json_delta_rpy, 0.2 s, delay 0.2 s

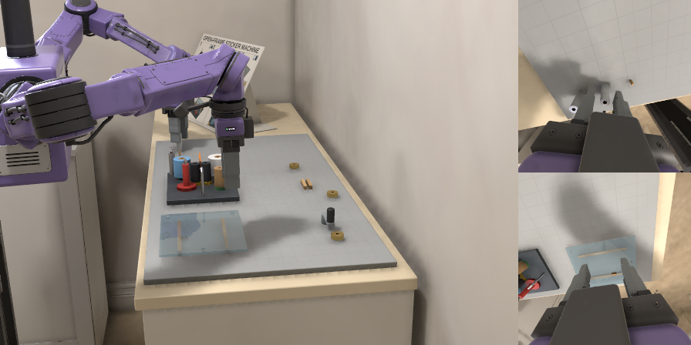R 444 -342 143, 0 0 -100, -10 -99 0, 58. L 410 291 57, 0 0 -100, -54 -84 0, 35. Base. Camera 230 -1585 574, 20 93 -32, 98 -22 -2

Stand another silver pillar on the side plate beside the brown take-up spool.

{}
